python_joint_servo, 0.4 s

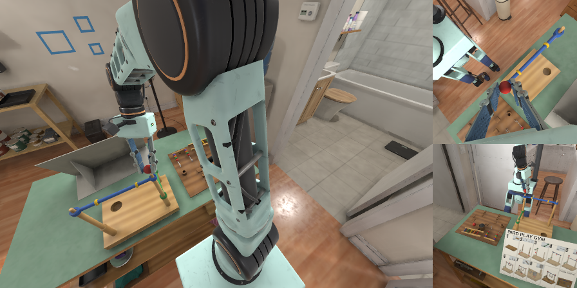R joints -11 11 3 105 13 78 -140, 368 152 343, -29 16 -94, 49 87 0, 30. Torso joints 411. Base. Camera -10 94 750, 61 -36 -70, -50 -87 0
arm.servo_j([-0.198, 0.196, 0.057, 1.836, 0.226, 1.364, -2.450])
arm.gripper.move(0.030)
torso.move(0.411)
base.move(0.000, 0.000, 0.000)

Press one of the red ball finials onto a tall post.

arm.servo_j([-0.203, 0.202, 0.059, 1.854, 0.216, 1.339, -2.444])
arm.gripper.move(0.018)
